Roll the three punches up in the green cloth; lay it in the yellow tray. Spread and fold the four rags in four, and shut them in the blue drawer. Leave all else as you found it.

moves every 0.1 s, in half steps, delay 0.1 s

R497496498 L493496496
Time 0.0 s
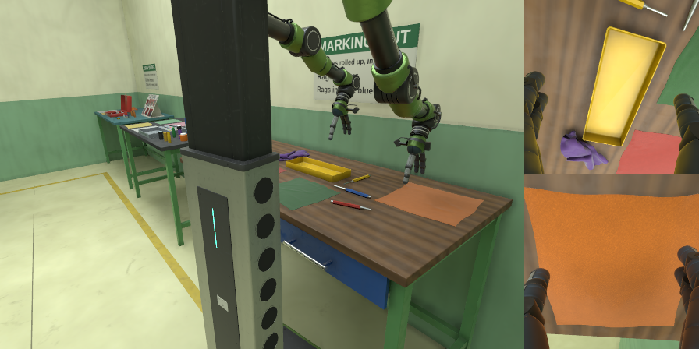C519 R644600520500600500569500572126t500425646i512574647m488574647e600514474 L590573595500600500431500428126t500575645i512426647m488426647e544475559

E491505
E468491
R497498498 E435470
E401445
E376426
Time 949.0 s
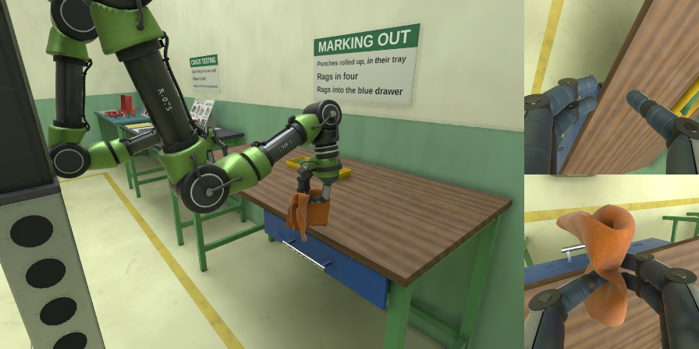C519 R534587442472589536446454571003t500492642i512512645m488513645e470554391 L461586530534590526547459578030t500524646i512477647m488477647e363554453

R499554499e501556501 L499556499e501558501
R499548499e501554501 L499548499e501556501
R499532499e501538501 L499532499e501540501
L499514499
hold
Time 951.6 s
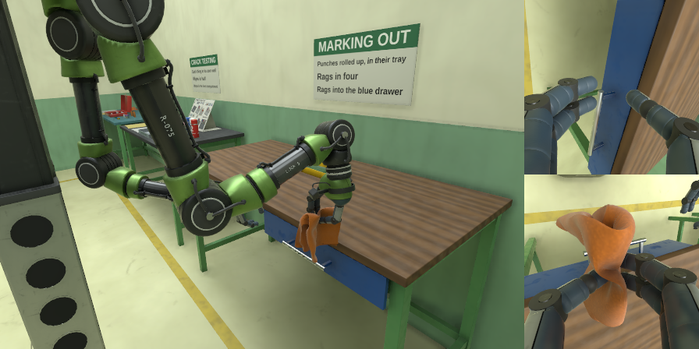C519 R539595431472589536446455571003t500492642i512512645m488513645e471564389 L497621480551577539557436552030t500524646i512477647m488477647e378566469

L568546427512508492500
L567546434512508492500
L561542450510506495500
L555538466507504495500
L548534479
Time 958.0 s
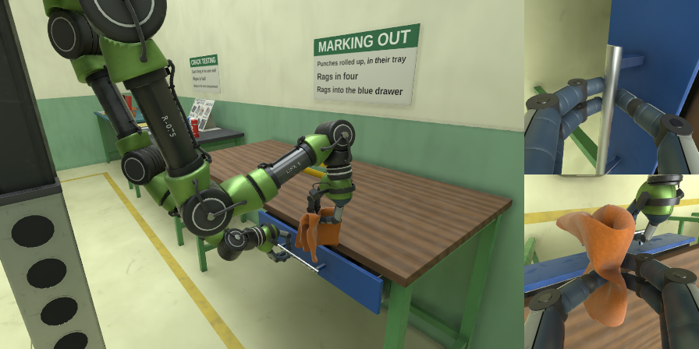C519 R539596431472589536446454571003t500492642i512512645m488513645e471564389 L517644466555572543557430544007t500510645i512486646m488486646e412562457

L431494451495500506500
L432494450495500506500
L434494451495500506500
L434494451495500506500
L434496451495500506500
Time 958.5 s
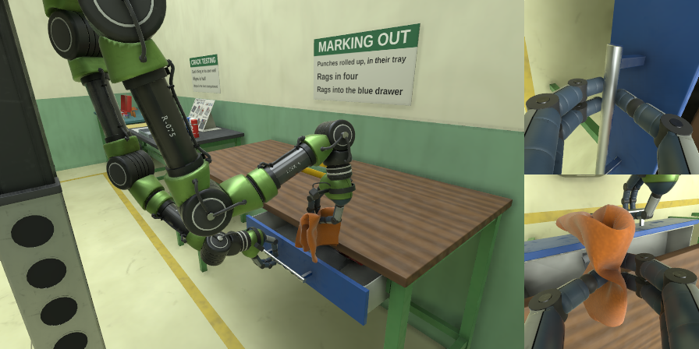C519 R539596431472589536446454571003t500492642i512512645m488513645e471564389 L505644457552575540559434546007t500510645i512486646m488486647e401564458

L432496450493500507500
L432496450495502509500
L432494450495502509500
L434494451493500507500
L435496450493500507500
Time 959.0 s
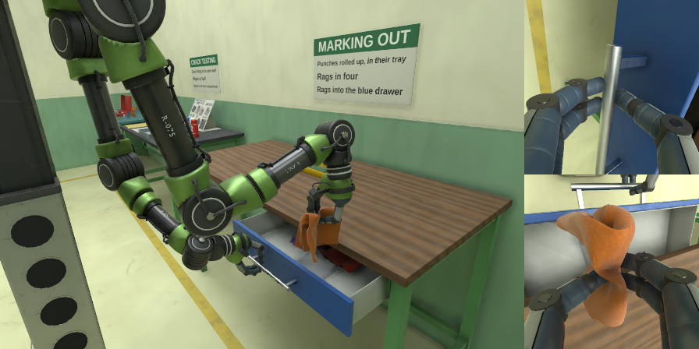C519 R539596432472589536446454571003t500492642i512512645m488513645e471564389 L493644449549579538563438548007t500510645i512486647m488486647e393566461

L435496450493500507500
L433496448493500507500
L435496450492502509500
L439496451492500509500
L445496456493500507500
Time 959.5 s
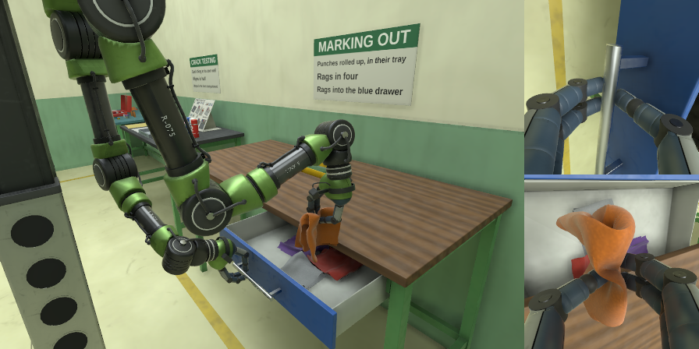C519 R539595432472589536446454571003t500492642i512512645m488513645e471564389 L481644440545582535565443550006t500509644i512486647m488486647e388566463

L454496461495500506500
L461496465495502506500
L467496471
L473496473496500504500
L479496478
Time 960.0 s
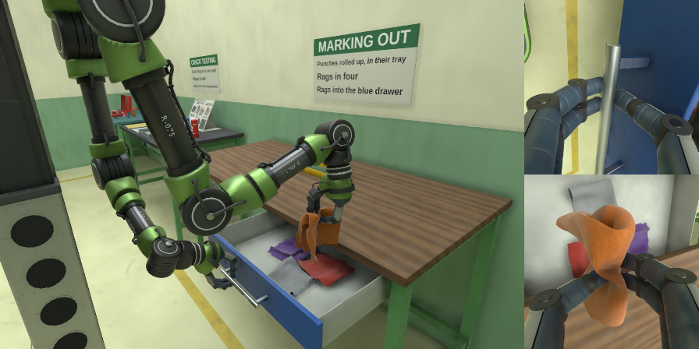C519 R539595432472589536446454571003t500492642i512512645m488513645e471564389 L473645434542585532567447551006t500509644i512486647m488486647e387566464

hold
hold
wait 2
Lt500482491i500518492m500518492
R496498499
R486502506
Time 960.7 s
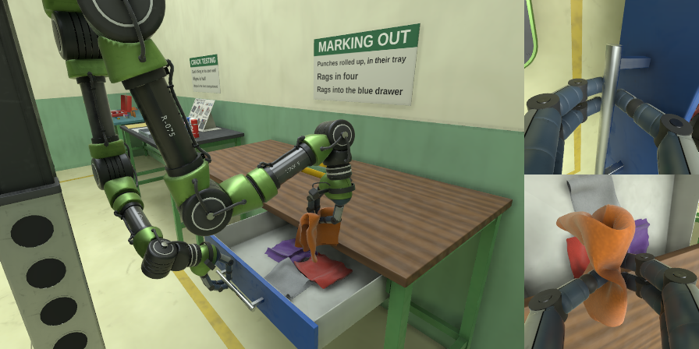C519 R539595432472589536446454571003t500492642i512512645m488513645e471564389 L471645433541585532568448552006t500509644i512486647m488486647e387566464

R475510515
R455520532 L497494492
R436528547
R418536558
R410540564499500501500
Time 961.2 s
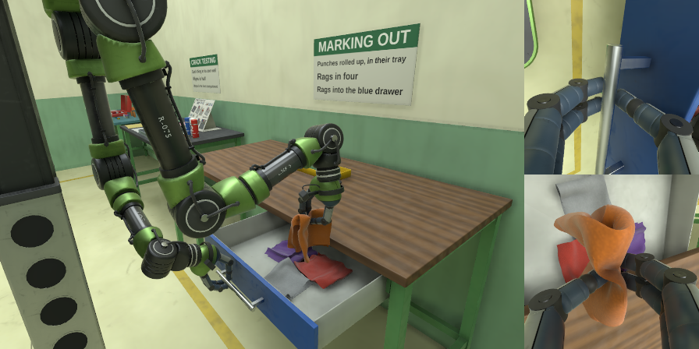C519 R531600438472589536446455571003t500492642i512512645m488513645e465565388 L471645433541585532568448552006t500509644i512487647m488487647e387566464

R406544566
R406544569
R405542570
R405540570497500500500
R405536573
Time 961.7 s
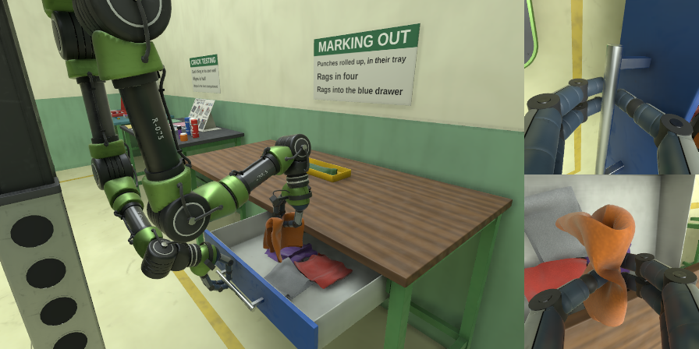C519 R512609452472589534446455572003t500492642i512512645m488513645e457566386 L471645433541585532568448552006t500510644i512487647m488487647e387566464

R405534573496500499500
R405532573494500497500
R405532573494500497500
R408530573494500497500
R410530573493500496500
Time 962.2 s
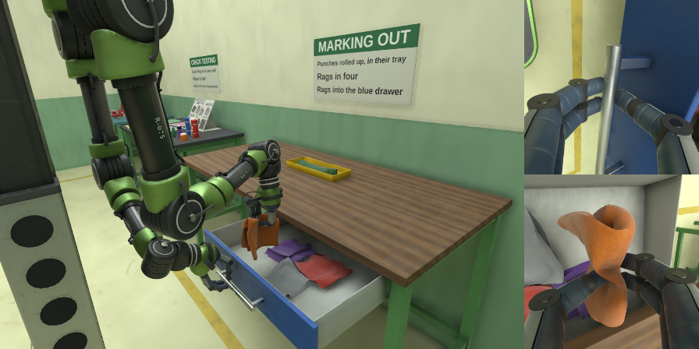C519 R494616466473591531446459573003t500492642i512512645m488513645e455566388 L471645433541585532568448552006t500509644i512487647m488487647e387566464

R420530568491500495500
R430530566491498495500
R439530558488498495500
R448526552488498495500
R458522540491500495500
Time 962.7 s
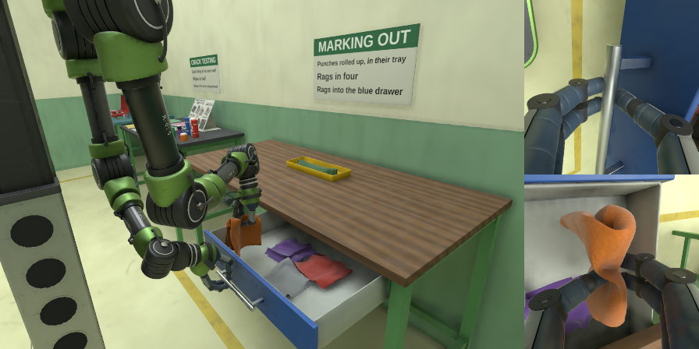C519 R480622479476594524444467576003t500492642i512512645m488513645e456565397 L471645433541585532568448552006t500509644i512487647m488487647e387566464

R470516530494500495500
R481508518
hold
hold
R499498499500500500500
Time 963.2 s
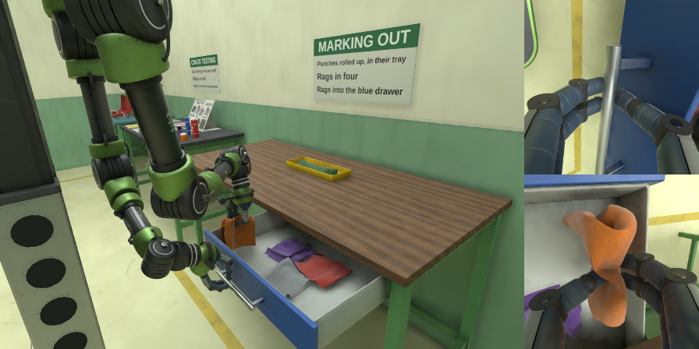C519 R476624483479595521443470577003t500492642i512512645m488513645e456564401 L471645433541585532568448552006t500509644i512487647m488487647e387566464

hold
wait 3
R500498497
hold
hold
hold
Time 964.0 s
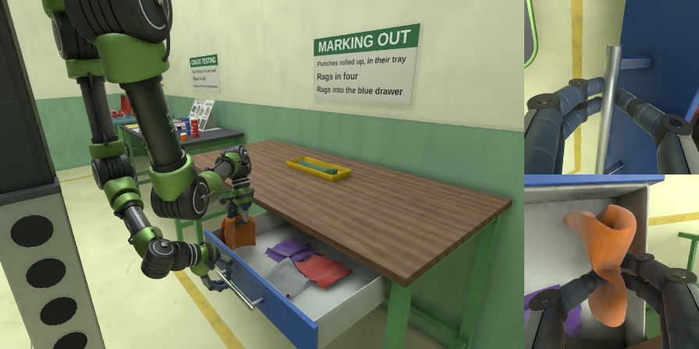C519 R477624483478595521443470577003t500492642i512512645m488513645e456564401 L471645433541585532568448552006t500509644i512487647m488487647e387566464

hold
hold
R496502502504500504500
R496508507509500511500
R496514513517502518500
R497522516521502522500 Lt500483492i500518491
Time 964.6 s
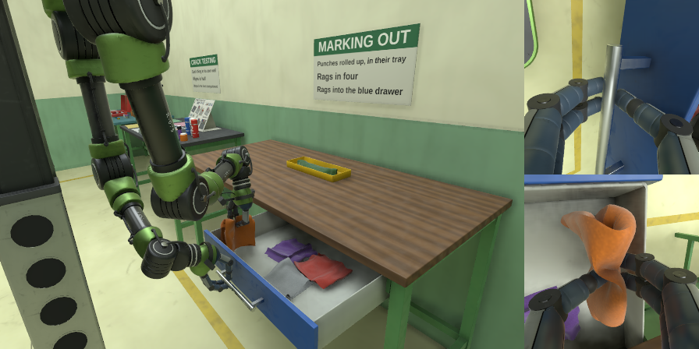C519 R476625484474593524445465575003t500492642i512512645m488513645e457564401 L471645433541585532568448552006t500509644i512487647m488487647e387566464

R498528511521502519500
R500534503515502513500
R505536491509502508500
R509536484506500505500
R513534477504500504500
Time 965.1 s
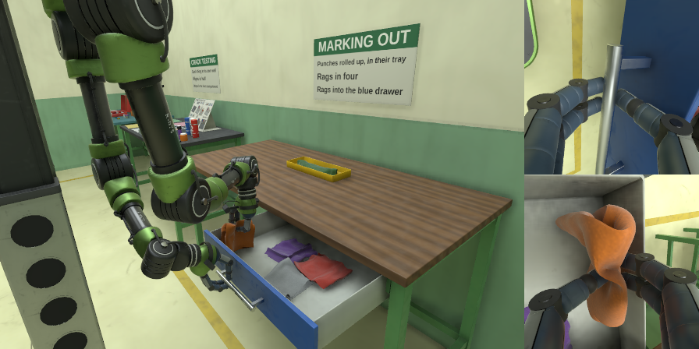C519 R477632485466588533449453572003t500492642i512512645m488513645e457564398 L471645433541585532568448552006t500510645i512487646m488487647e387566464

R516532474
R518528471502500504500
R521526471502502504500
R520524469502502504500
R521524468502500504500
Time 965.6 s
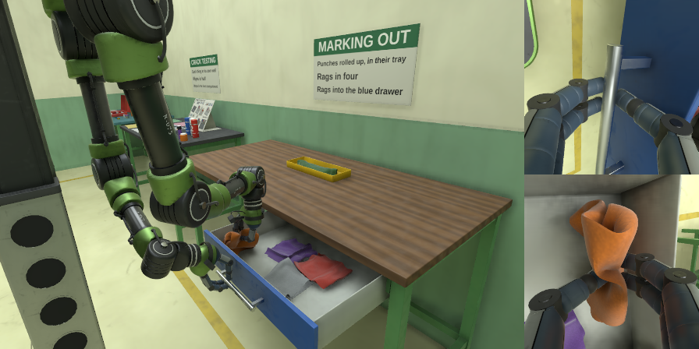C519 R481638480463586535451450572003t500492642i512512645m488513645e458565395 L471645433541585532568448552006t500510645i512487646m488487647e387566464

R521524468502500504500
R522522466503500505500
R521522468
R522520466504502504500
R522520466
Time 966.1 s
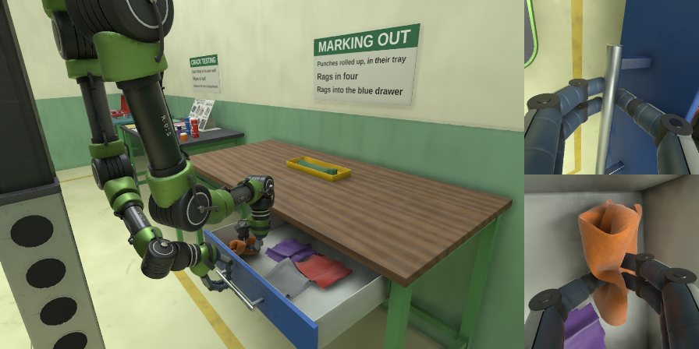C519 R485642474460584537453447571003t500492642i512513646m488513645e458565393 L471645433541585532568448552006t500510645i512487646m488487647e387566464

R522520466503502503500
R522520466503500503500
R522520466504500504500
R524518465
R522516466503500503500
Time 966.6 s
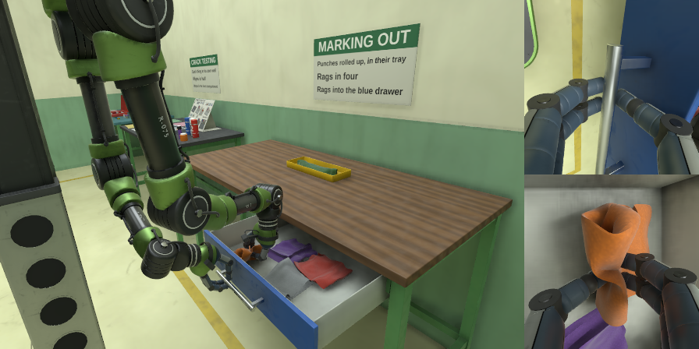C519 R490647467458582539455444570003t500492642i512513646m488513645e458565390 L471645433541585532568448552006t500510645i512487646m488487647e387566464

R518514471
R514510475501500501500
hold
hold
R500500497t500514493
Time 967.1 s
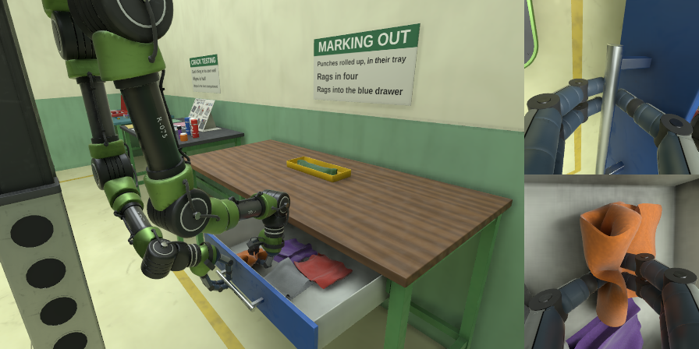C519 R493649463457581540456443569003t500492642i512513646m488513645e458566389 L471645433541585532568448552006t500510645i512487646m488487647e387566464

hold
R499500499
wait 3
R499498499
Rt500512494i500487495m500487495
R499496499t500510496i500490496m500489496
Rt500508497m500490497
R499496499t500504499i500493498m500493498
R499496499t500495502i500501500m500501500
R500496497t500489503i500505501m500505501
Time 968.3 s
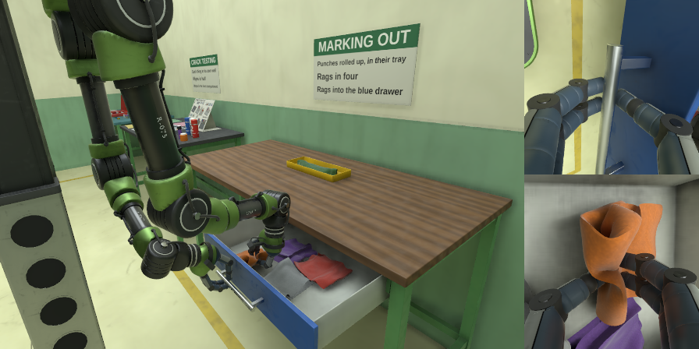C519 R493649463457581539456443569005t500491643i512513646m488513646e458566389 L471645433541585532568448552006t500510645i512487646m488487647e387566464

Rt500489503i500506501m500506501
Rt500491502
Rt500497500
Ri500501500m500501500
Rt500498500i500503500m500503500
R499496499
hold
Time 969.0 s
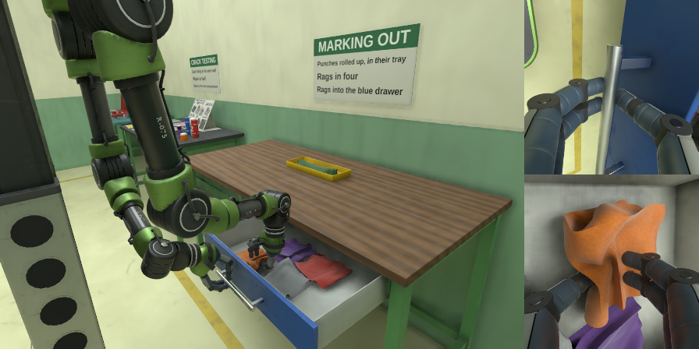C519 R494648463457581539456443569023t500479645i512520647m488520647e458566389 L471645433541585532568448552006t500510645i512487646m488487647e387566464

hold
Rt500497500i500503500m500503500
Rt500497500i500503500m500503500
R497496497
hold
Rt500497500i500503500m500503500
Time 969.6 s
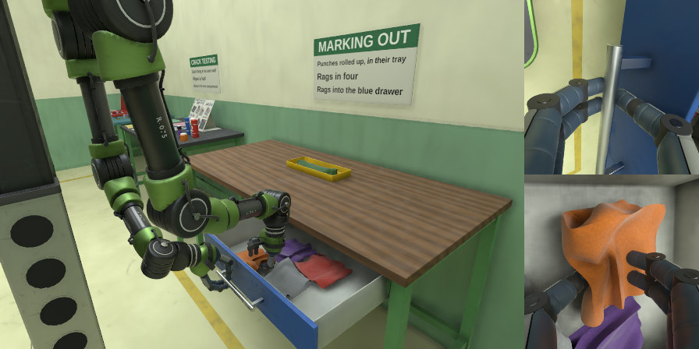C519 R494648463457581539456443569031t500475646i512524647m488524647e458566389 L471645433541585532568448552006t500510645i512487646m488487647e387566464

R501496496
R504492493t500497500i500503500m500503500
R508486485
R512482481t500498500i500503500m500503500
R516480476
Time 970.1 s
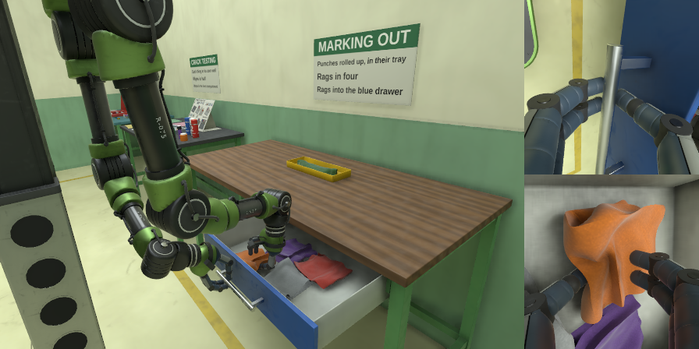C519 R494647461457581539456443569038t500472646i512527647m488527647e458566388 L471645433541585532568448552006t500510645i512487646m488487647e387566464

R516478476
R517472475
R517466475497500497500
R516460474496500496500
R514456475494500495500t500499500
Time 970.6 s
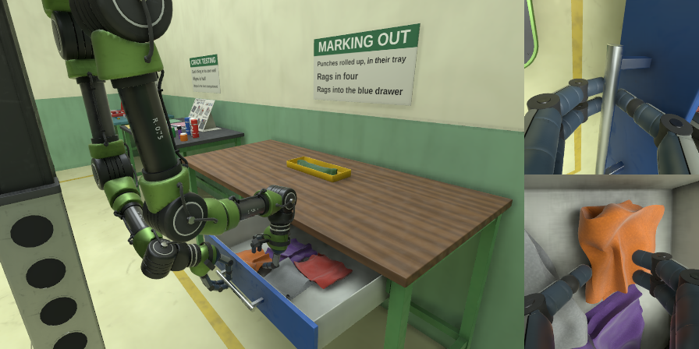C519 R498642457458582539455444569041t500471646i512529647m488529647e456566386 L471645433541585532568448552006t500510645i512487646m488487647e387566464

R517446475494498492500
R519436476494498489500t500498500i500501500m500501500
R521426476494498486500
R521422476495498485500i500502500m500502500
R520424478496500486500
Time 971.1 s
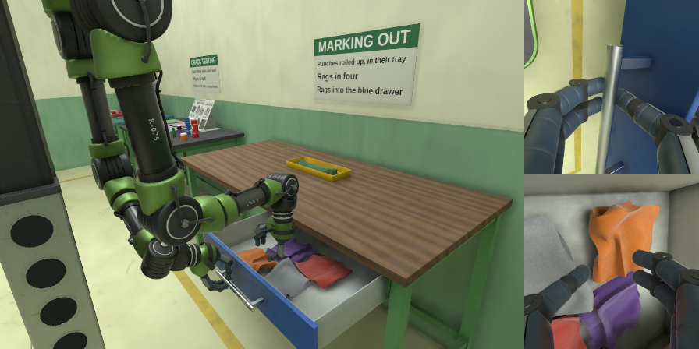C519 R502630452463586535451450571043t500469646i512530647m488530647e454566383 L471645433541585532568448552006t500510645i512487646m488487647e387566464

R517432481497500489500
R511454485
R505474491498500496500
Rt500499500
R499496499
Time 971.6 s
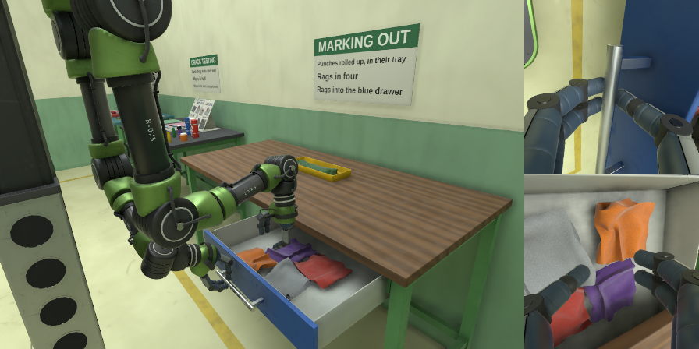C519 R506620449469589534448454572045t500469646i512531647m488531647e453566382 L471645433541585532568448552006t500510645i512487646m488487647e387566464

hold
hold
hold
R495502503500490494500
R489504509502482489500t500498500i500502500m500502500 Lt500483492i500518491m500518491
R484508515503470481500
